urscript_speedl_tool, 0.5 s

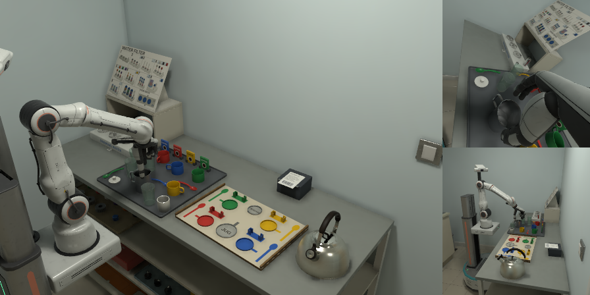R -366 993 1625, -1 100 0, -16 -1 99, 93, tips 21 9 177, 34 123 178, 9 123 178, -14 57 94, -30 56 85. Base. Camera 1113, 0 48 88, 100 1 0

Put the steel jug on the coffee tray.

speedl(in_tool([0.002, -0.004, 0.068, 0.00, -0.01, 0.00]), a=5)
rq_move(82)
set_thumb([0.000, 0.000, 0.000])
set_index([0.000, 0.000, 0.000])
set_middle([0.000, 0.000, 0.000])
set_ring([0.000, 0.000, 0.000])
set_little([0.000, 0.000, 0.000])
set_base([0.000, 0.000, 0.000])
